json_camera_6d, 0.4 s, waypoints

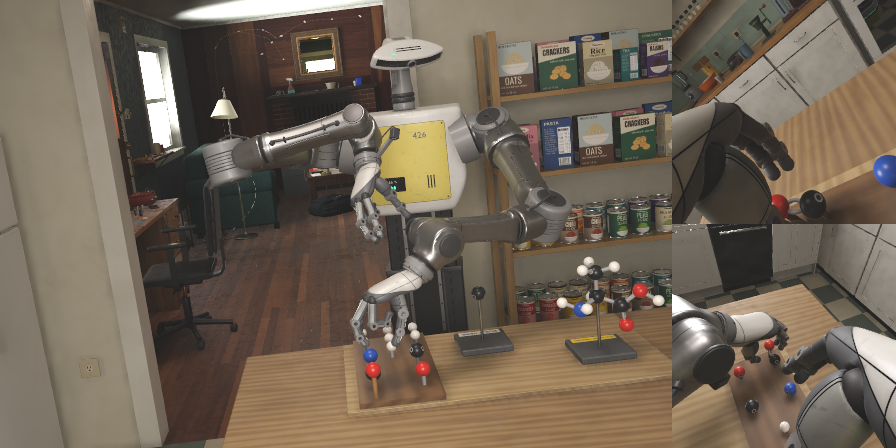R 126 -2 1687, 58 81 -2, -62 43 -65, 104, tips 9 -9 133, 26 112 135, 7 112 135, -11 43 71. L 88 232 1523, -6 100 8, 97 4 22, 47, tips 13 -19 134, 25 -82 135, 6 -82 135, -11 -44 71. Base. Camera 648, -12 -97 -19
{"right": {"position": [0.126, -0.002, 1.687], "rotation": [0.520, -0.390, -0.760, -0.623, 0.435, -0.650], "gripper": 0.104, "thumb": [0.009, -0.009, 0.133], "index": [0.026, 0.112, 0.135], "middle": [0.007, 0.112, 0.135], "ring": [-0.011, 0.043, 0.071]}, "left": {"position": [0.088, 0.232, 1.523], "rotation": [-0.220, -0.088, 0.971, 0.973, 0.042, 0.225], "gripper": 0.047, "thumb": [0.013, -0.019, 0.134], "index": [0.025, -0.082, 0.135], "middle": [0.006, -0.082, 0.135], "ring": [-0.011, -0.044, 0.071]}, "base": [0.000, 0.000, 0.000]}

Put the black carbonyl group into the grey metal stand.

{"right": {"position": [0.126, -0.002, 1.687], "rotation": [0.521, -0.389, -0.760, -0.623, 0.435, -0.650], "gripper": 0.104, "thumb": [0.009, -0.010, 0.133], "index": [0.026, 0.111, 0.135], "middle": [0.007, 0.112, 0.135], "ring": [-0.011, 0.043, 0.071]}, "left": {"position": [0.074, 0.264, 1.521], "rotation": [-0.197, -0.050, 0.979, 0.979, 0.039, 0.199], "gripper": 0.047, "thumb": [0.014, -0.019, 0.134], "index": [0.026, -0.083, 0.136], "middle": [0.006, -0.083, 0.135], "ring": [-0.011, -0.044, 0.071]}, "base": [0.000, 0.000, 0.000]}
